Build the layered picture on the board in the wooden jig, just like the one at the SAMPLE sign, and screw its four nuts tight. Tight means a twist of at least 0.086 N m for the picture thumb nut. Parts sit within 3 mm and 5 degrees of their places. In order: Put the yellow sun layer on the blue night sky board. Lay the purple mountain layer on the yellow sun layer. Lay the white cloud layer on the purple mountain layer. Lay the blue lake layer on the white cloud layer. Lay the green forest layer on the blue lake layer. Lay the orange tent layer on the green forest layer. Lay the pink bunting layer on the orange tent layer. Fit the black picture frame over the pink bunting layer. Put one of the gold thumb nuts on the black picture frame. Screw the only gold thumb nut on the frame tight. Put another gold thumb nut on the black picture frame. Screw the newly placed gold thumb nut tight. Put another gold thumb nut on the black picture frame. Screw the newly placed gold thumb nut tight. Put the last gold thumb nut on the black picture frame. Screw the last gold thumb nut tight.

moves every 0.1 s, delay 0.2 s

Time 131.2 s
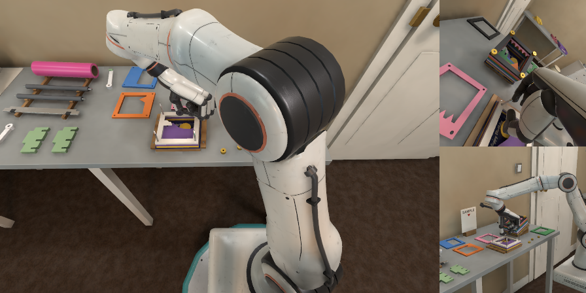C555 R482618367497600494600503499010t524544655i525588656m509562605r486557593l470555585e516536288 E500554

R504484496519502508500
R504491496520501509500
R503496497521500509500
R503498497520500508500
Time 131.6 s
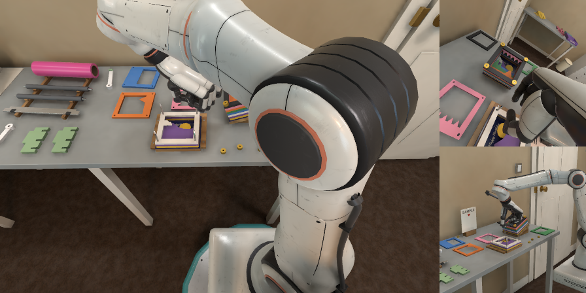C555 R482611368488598517599513499010t524544655i525588656m509562605r486557594l470556585e527531274 E500554

R503500497516500507500
R503500498511500505500
R502499499506500502500
R501499499
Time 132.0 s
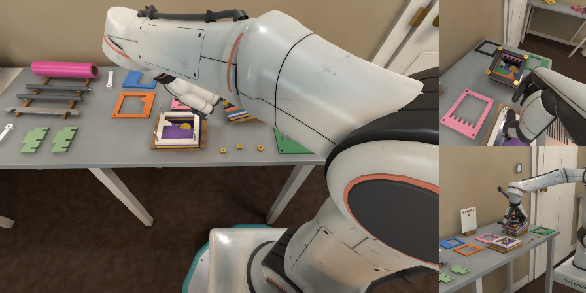C555 R483610369476587544597524504010t524544655i525588656m509562605r486557594l470556585e537529263 E500554

hold
hold
hold
hold
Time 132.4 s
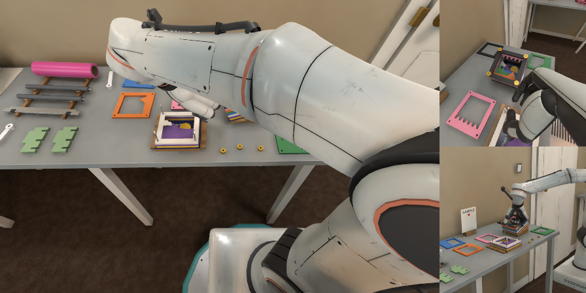C555 R483610369476586545597524505010t524544655i525588656m509562605r486557594l470556585e537529262 E500554

B500503500
B500511500
B500522500
B500533500
R499500500500500500500 B500543500
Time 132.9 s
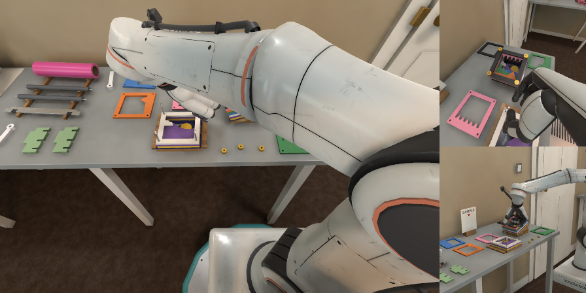C555 R483610369476586545597524505010t524544655i525588656m509562605r486557594l470556585e537529262 E500554

B500552499
B500558499
B500562500
B500564500
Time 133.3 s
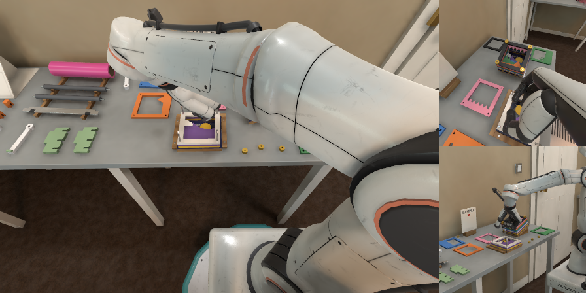C555 R483610369476586545597525505010t524544655i525588656m509562605r486557594l470556585e537529262 E500554

B500563499
B500560499
B500557500
B499550500
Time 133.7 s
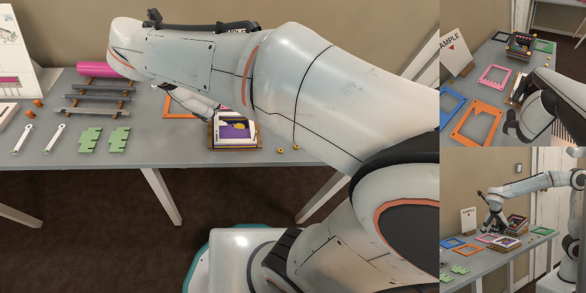C555 R483610369476586545597524505010t524544655i525588656m509562605r486557594l470556585e537529262 E500554

B499542500
B500531500
B501520500
B500509499
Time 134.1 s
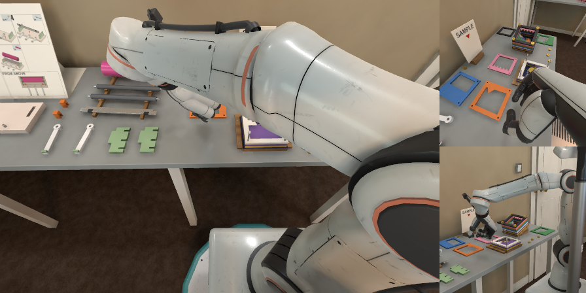C555 R483610369476586545597524505010t524544655i525588656m509562605r486557594l470556585e536529262 E500554

hold
hold
hold
hold
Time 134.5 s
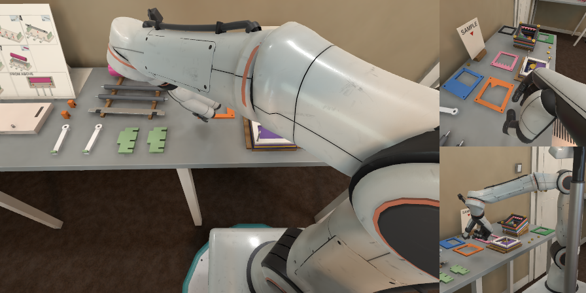C555 R483610369476586545597524505010t524544655i525588656m509562605r486557594l470556585e537529262 E500554

R505501508
R510503518501501499500
R516506530502502498500
R520508539502503497500
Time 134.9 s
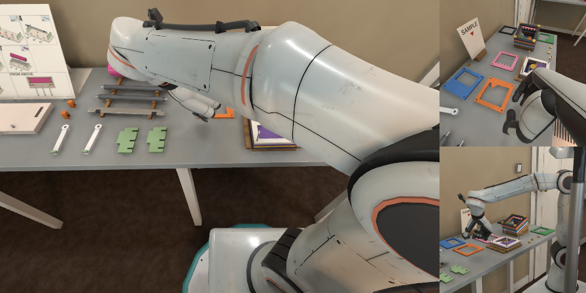C555 R484610372476586545597524505010t524544655i525588656m509562605r486557594l470556585e536529264 E500554

R523509544499503496500
R523509548496503496500
R524509550491503495500
R524508549487503494500
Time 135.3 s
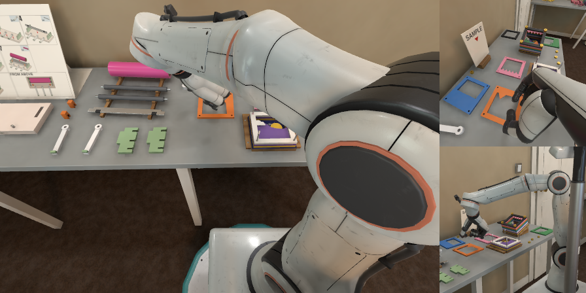C555 R494615392483588544598519500010t524544655i525588656m509562605r486557594l470556585e528531276 E500554

R521506544485503493500
R518505539484502494500
R516507535484501495500
R515511531486501495500
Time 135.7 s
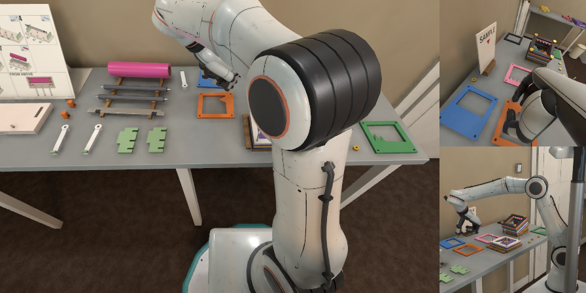C555 R503618408492596525599510493010t524544655i525588656m509562605r486557594l470556585e519541301 E500554

R513514528487500495500
R510516521490500496500
R506518511495500498500
R502514503
